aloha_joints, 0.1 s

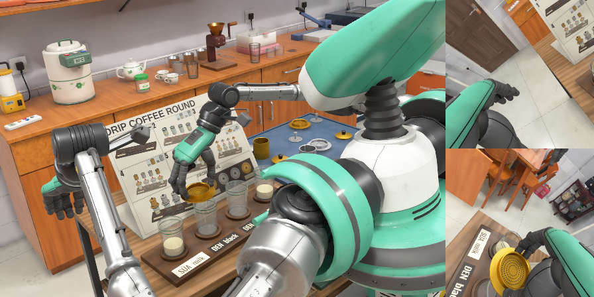R joints 101 12 -79 92 95 -65 -5, 430 160 159, 0 -1 -100, 9 100 -1, 55, tips 15 11 125, 24 81 125, 6 80 125, -10 43 55, -22 42 50. L joints 114 114 -69 124 98 -84 11, 350 447 243, 0 0 -100, -100 1 0, 96, tips 15 12 123, 21 -106 124, 4 -106 125, -13 -107 122, -28 -104 102. Torso joints 201. Base. Camera -327 652 685, 72 -55 -43, -63 -77 -7
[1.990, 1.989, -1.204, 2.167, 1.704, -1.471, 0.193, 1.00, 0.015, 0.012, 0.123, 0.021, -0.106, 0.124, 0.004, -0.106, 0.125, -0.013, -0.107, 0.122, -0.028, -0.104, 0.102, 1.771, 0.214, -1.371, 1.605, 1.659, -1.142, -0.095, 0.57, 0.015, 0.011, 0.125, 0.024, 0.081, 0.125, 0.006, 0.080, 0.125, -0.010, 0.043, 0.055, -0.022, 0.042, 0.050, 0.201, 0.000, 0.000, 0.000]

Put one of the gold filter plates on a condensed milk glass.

[1.990, 1.989, -1.204, 2.167, 1.706, -1.471, 0.194, 1.00, 0.015, 0.012, 0.123, 0.021, -0.106, 0.124, 0.004, -0.106, 0.125, -0.013, -0.107, 0.122, -0.028, -0.104, 0.102, 1.777, 0.050, -1.379, 1.451, 1.625, -1.127, -0.087, 0.42, 0.016, 0.036, 0.120, 0.023, 0.069, 0.124, 0.006, 0.070, 0.123, -0.010, 0.043, 0.056, -0.021, 0.041, 0.051, 0.201, 0.000, 0.000, 0.000]
